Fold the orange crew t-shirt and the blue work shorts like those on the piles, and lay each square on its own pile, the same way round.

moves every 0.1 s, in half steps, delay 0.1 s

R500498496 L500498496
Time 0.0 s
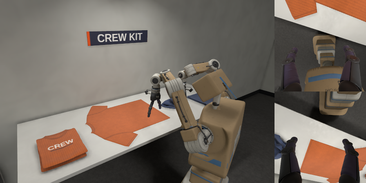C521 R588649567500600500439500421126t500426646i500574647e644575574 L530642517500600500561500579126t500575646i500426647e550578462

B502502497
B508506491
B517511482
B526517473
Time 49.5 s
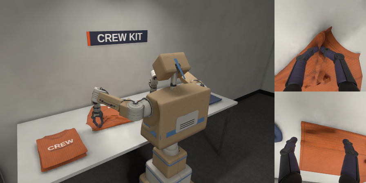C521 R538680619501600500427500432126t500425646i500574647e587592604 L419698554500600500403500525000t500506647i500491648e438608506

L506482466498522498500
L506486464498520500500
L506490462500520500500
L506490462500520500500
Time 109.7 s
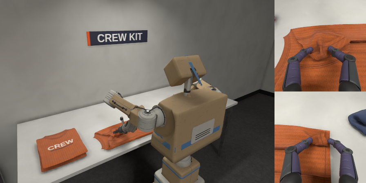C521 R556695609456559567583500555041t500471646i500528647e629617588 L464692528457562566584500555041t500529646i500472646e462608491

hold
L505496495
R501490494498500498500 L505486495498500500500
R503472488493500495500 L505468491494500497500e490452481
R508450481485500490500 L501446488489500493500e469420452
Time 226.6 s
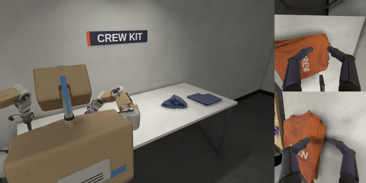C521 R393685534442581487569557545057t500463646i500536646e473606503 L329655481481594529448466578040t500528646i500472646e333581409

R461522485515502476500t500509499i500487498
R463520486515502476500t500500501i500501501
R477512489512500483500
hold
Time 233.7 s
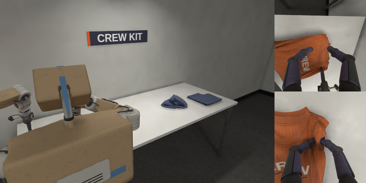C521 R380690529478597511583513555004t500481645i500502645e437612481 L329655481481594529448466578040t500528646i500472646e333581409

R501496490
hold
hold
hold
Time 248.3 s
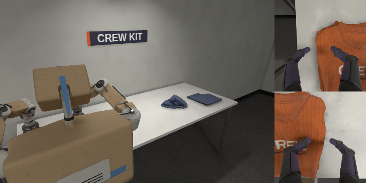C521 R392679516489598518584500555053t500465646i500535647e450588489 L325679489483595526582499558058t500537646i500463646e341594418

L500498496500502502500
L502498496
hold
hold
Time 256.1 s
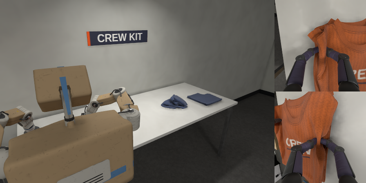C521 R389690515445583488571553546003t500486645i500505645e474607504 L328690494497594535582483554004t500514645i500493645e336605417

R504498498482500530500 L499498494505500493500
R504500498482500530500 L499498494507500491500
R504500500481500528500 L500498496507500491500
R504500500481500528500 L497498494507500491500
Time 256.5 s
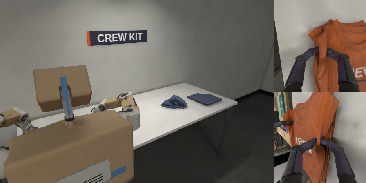C521 R389690516430568478558572538003t500486645i500505645e484616505 L328690493502592538581476553004t500514645i500493645e332605414

R504500498481502528500 L498498496507500491500
R502498498483502528500 L498498496505500491500
R502500498485500526500 L499498494505500491500
R502500498490500519500
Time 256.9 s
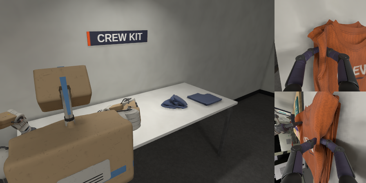C521 R389690516419550471543586528003t500486645i500505645e489625504 L327690493508591542579469552004t500514645i500493645e328606411

R502498496492500513500 L500498496503500494500
R502496498495500507500 L500498496
R500498496498500504500
hold
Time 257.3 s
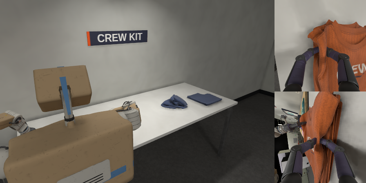C521 R390690516415542468536590523002t500486645i500505644e490630502 L327690493510590543578466552004t500514645i500493645e327607410

hold
hold
hold
L500498496
L498498496
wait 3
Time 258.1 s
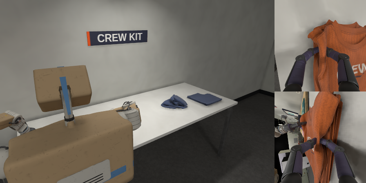C521 R390690516415542468536590523003t500486645i500505644e490631502 L327690493511590543578466552004t500514646i500493645e327607410

hold
Rt500523488i500471481 Lt500477488i500530481
Rt500511495i500490494 Lt500491495i500511493
Rt500498500i500509501 Lt500504500i500491501
Rt500495501i500514502 Lt500508500i500486501
Rt500494501i500515502 Lt500509501i500484502
Rt500495501i500514502 Lt500507501
Rt500498500i500514502 Lt500502500i500496500
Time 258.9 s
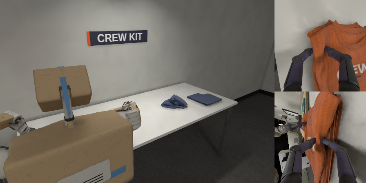C521 R389689516415541468535591523014t500481646i500512645e490630502 L327690493511590543578466552022t500521646i500482646e326607410

Ri500514503 Lt500499500i500501500
Rt500501500i500514503 Li500502500
Ri500514504
Ri500514504
Ri500514504
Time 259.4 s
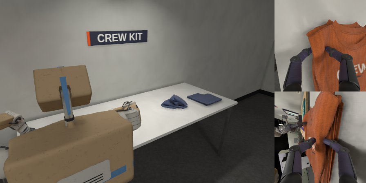C521 R389689516415541468535591523020t500480646i500516645e490630502 L327690493511590543578466552027t500522646i500478647e327607410

Ri500514504
Ri500514504
hold
R504504498i500514503 L500496496t500505500i500496500
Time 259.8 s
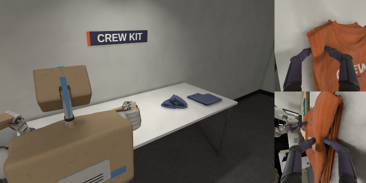C521 R389689516415541468535591523021t500480646i500518646e490630502 L327690493511590543578466552027t500522646i500479647e327607410

R512502499i500514503 L501486494
R524500503 L499474488t500504500i500496500
R536494506 L498462480
R541488511500500498500 L495456475
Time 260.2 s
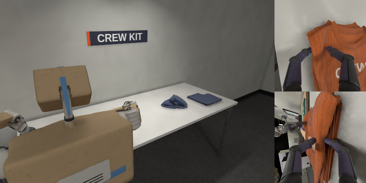C521 R391689517415542468535591523025t500480646i500522647e491630502 L327688492511589543578466552035t500526646i500475647e326606409

R537478512505502491500i500497499 L493456475502502500500
R531474514512502481500i500490498 L491460475502500500500
R527468513519504478500i500489498 L489466475502500502500
R523464513521504476500 L487470476502498502500
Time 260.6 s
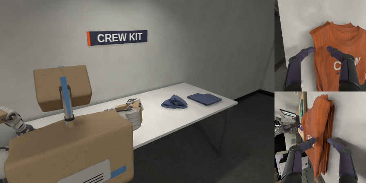C521 R399686520417548471541587526030t500480646i500527648e497624504 L326680488510589544579466551036t500526646i500474647e321600403

R517462510519502476500i500496499 L488474479
R513462508517502478500 L488480480502500500500
R510468503512502481500 L488486484502500500500
R504476500510502487500 L491490489502500500500
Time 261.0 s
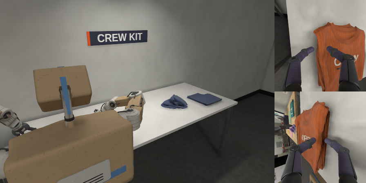C521 R403680523425564481555575536023t500480646i500520647e500613505 L323675484509589546579466551036t500526646i500474647e317596398

R502484500
L500496496
hold
hold
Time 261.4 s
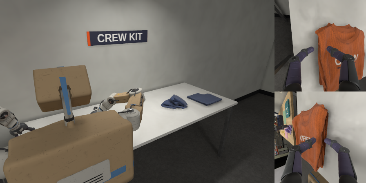C521 R404677523429568484559571538023t500480646i500520647e500609505 L322674483509588546579465551036t500526646i500474647e316596397

R495490495505500495500t500495500i500505500 L503492494500500504500t500502500i500498500
R491482493511502489500t500492500i500508500 L507484495499500508500
R485470492518502484500 L513476493497500512500
R483466490523502478500 L515472494494498513500
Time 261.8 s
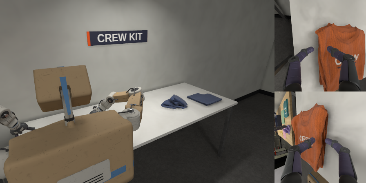C521 R403676523431571487562567540030t500476646i500523647e499606505 L322673483506589546580468551038t500528646i500473647e317595397

R481462490523502475500 L515470494494498513500
R481464490523502475500 L515470494494498513500
R481464492525502477500 L515470494494500513500
R483466490525502477500 L517472494494500513500
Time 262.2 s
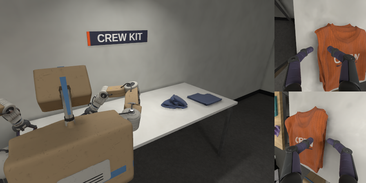C521 R399669522443582500572550549039t500472646i500527647e491597505 L325667482497590543582477553039t500528646i500472647e320589399

R483466490523504477500 L517470494496500516500
R481464490523504477500 L517472492496498516500
R481464492525504475500 L515470494494498513500
R481464490525502475500 L517470494494498513500
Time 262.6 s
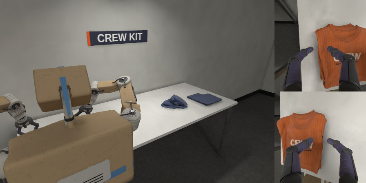C521 R396663521457589515579529554039t500472646i500527647e479587501 L328662481488591540583487554039t500528646i500472647e325584401

R483466490523502477500 L515472494494500513500
R485472490520502480500 L513476493494500513500
R489476493518502484500 L511480495497500510500
R493482495511502489500 L508486497497498506500
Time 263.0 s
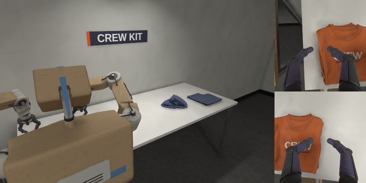C521 R393657520472591530583507555039t500472646i500527647e465579494 L330657480479591537584497554039t500528646i500472647e330579404

L506490497
R500496498502500498500 L504494496500500502500
hold
hold
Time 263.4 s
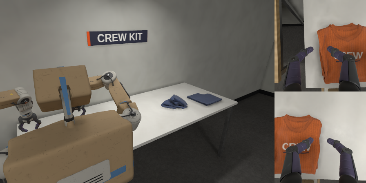C521 R392655520477591535584500555039t500472646i500527647e460577490 L331655480477591535583500555039t500528646i500472647e332578405

L497504508t500495500i500506500
L494512517500500502500
L491520527t500495500
L488524533500500502500i500505499
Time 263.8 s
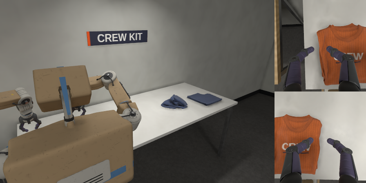C521 R392655520477591535583500555039t500472646i500527647e460577490 L331656482476590535584500555032t500525646i500476647e333579407

L488530537500500502500t500492498i500512496
L488532535502500504500t500499500i500501500
L488534531502500504500i500498501
L491536529502500504500
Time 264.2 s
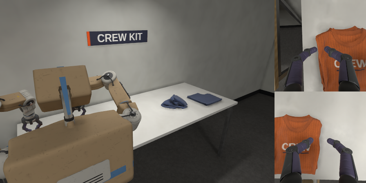C521 R392655520477591535583500555039t500472646i500527647e460577490 L328663490475590535584502555018t500519645i500484645e338585413

L491540525502500504500
L493544521502500504500
L494546515502500504500i500499500
L497548510
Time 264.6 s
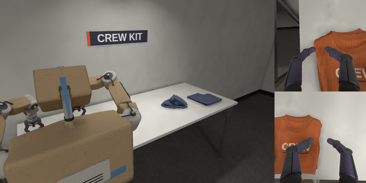C521 R392655520477591535583500555039t500472646i500527647e460577490 L326671495473590535583504555026t500522646i500480647e342592418

L498548502
L500550498502500502500
L500544496
L502540496
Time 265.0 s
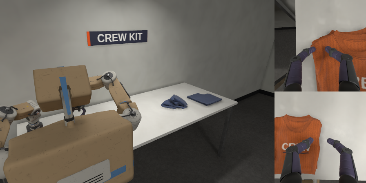C521 R392655520477591535583500555039t500472646i500527647e460577490 L325682497472589535583505555026t500522646i500479647e344600421

L502530496
L500522496
L500510496
hold
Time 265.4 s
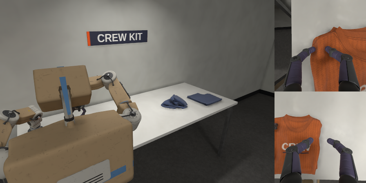C521 R392655520477591535583500555039t500472646i500527647e460577490 L325689497471589535583505555026t500522646i500479647e345605421

hold
hold
L499500494505502493500t500503500i500498500
L497502492510502483500t500509500i500491500
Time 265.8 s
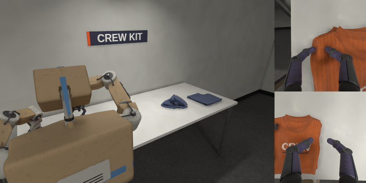C521 R392655520477591535583500555039t500472646i500527647e460577490 L325689497471589536583505555027t500522646i500479647e345605421

L493504489515500478500t500510500i500490500
L493504489517500476500t500509500i500491499
L495504491517500474500i500494499
L497504494517502474500t500501500i500499500
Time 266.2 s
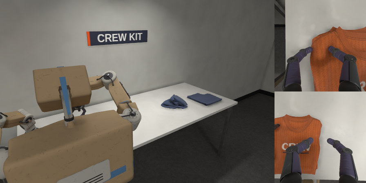C521 R392655520477591535583500555039t500472646i500527647e460577490 L324691496485588545583487554046t500532646i500469646e334605415

L497506494517502472500t500492499i500511499
L497506494517500472500t500483496i500525494
L499506494517500472500t500475492i500536486
L500506496517500474500t500480493i500528488
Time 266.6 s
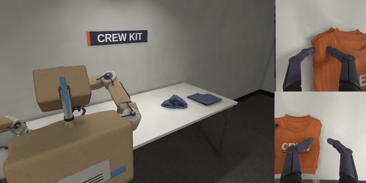C521 R392655520477591535583500555039t500472646i500527647e460577490 L324692496501584555578465551025t500523644i500482644e324609407

L502506498517500476500t500490498i500513497
L502506498512500481500t500496501i500503502
Lt500498501i500499503
L504506498502502496500t500498501i500497503
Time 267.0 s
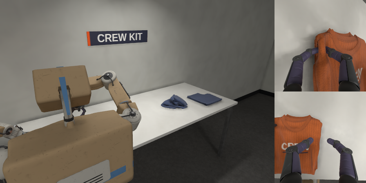C521 R391655520477591535583500555039t500472646i500527647e460577490 L323693496513577563572449547010t500518644i500491641e318614401

Lt500498500i500496503
Lt500499500i500495504
L506504499t500499500i500494504
hold
Li500495503
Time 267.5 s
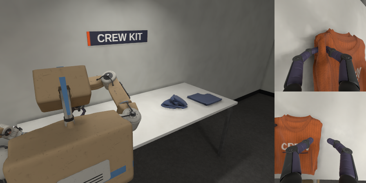C521 R391655520477591535583500555039t500472646i500527647e460577490 L323693496514576564572448546014t500519645i500488643e318615400

Lt500499500
hold
Li500496502
Lt500500501i500496502
L506498499498498502500t500493498i500506499
L506492499493498505500t500483493i500520491
L506490501t500473487i500533481
L506490501498500504500t500478490i500529484
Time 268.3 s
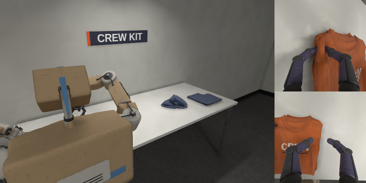C521 R391655520477591535583500555039t500472646i500527647e460577490 L323693496513577562572450548011t500516645i500488644e318614401

hold
L506494499t500486494i500520491
L506494501t500491497i500513495
hold
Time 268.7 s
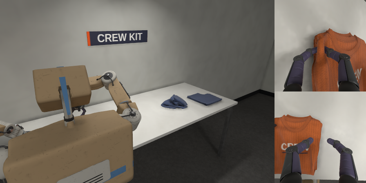C521 R392655520477591535583500555039t500472646i500527647e460577490 L324692496511578561573451548007t500514644i500490644e319613401

Li500514494
L502496498t500489496i500515494
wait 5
L504496500
hold
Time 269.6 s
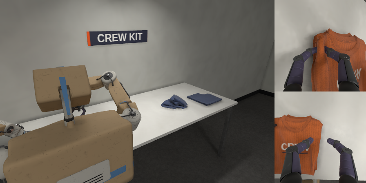C521 R392655520477591535583500555039t500472646i500527647e460577490 L324691496511578561573451548009t500514645i500489645e319613401

hold
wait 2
L502496498503500494500
L500496496507500489500
L500498496512500483500t500489495
